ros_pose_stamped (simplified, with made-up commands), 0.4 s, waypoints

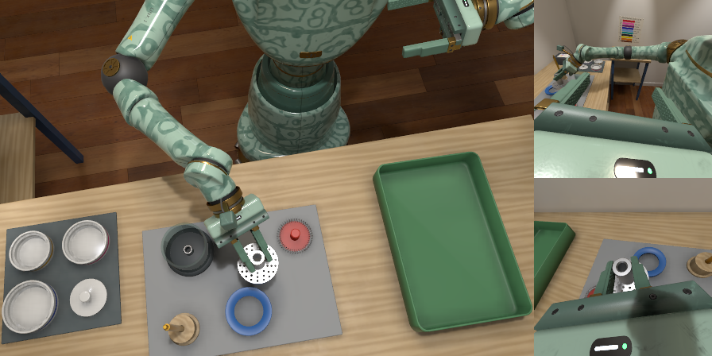R 706 -180 156, 73 37 -58, 46 -89 1, 28. L 344 113 371, 3 -99 -17, -99 -1 -13, 110. Camera 851 -173 1001, -35 3 -94, 8 100 0
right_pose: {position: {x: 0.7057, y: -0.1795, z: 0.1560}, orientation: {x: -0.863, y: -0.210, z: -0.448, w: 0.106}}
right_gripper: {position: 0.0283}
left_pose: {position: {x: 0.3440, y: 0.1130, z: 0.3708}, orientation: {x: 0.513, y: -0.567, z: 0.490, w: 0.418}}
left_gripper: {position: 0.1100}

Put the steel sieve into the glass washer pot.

right_pose: {position: {x: 0.6625, y: -0.3055, z: 0.1757}, orientation: {x: -0.869, y: -0.185, z: -0.449, w: 0.095}}
right_gripper: {position: 0.0013}
left_pose: {position: {x: 0.3440, y: 0.1129, z: 0.3707}, orientation: {x: 0.513, y: -0.567, z: 0.490, w: 0.417}}
